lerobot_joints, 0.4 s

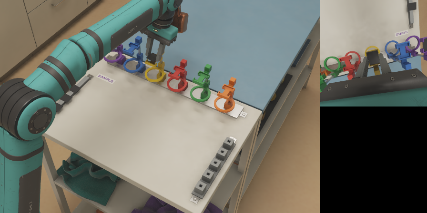R joints -15 13 79 6 99 -6, 723 196 163, -21 4 -98, -34 93 12, 30. Camera 101 -671 1089, 40 54 -74, 80 -60 -1
{"j1.pos": -14.7, "j2.pos": 13.2, "j3.pos": 78.7, "j4.pos": 5.6, "j5.pos": 98.9, "j6.pos": -5.5, "grip.pos": 28}

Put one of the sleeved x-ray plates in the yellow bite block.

{"j1.pos": -14.6, "j2.pos": 12.6, "j3.pos": 80.1, "j4.pos": 5.6, "j5.pos": 96.2, "j6.pos": -5.9, "grip.pos": 25}
